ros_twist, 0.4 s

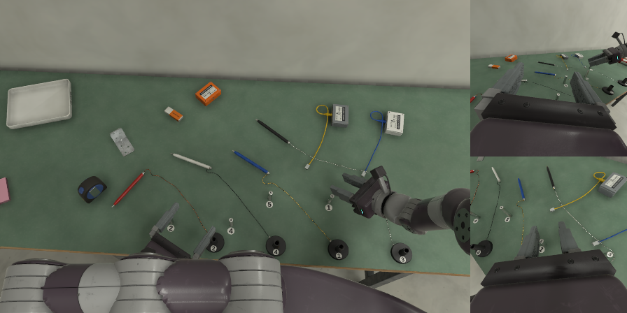R 435 45 945, 37 71 -61, 89 -46 1, 40. L 192 367 1035, 97 -23 -7, -23 -97 -6, 94. Camera -10 176 1922, 40 15 -90, 33 -94 -2

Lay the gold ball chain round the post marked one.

right_twist: {linear: {x: -0.131, y: 0.135, z: -0.032}, angular: {x: -0.03, y: 0.01, z: 0.16}}
right_gripper: {position: 0.040}
left_twist: {linear: {x: -0.001, y: 0.000, z: 0.000}, angular: {x: 0.00, y: 0.00, z: 0.00}}
left_gripper: {position: 0.094}
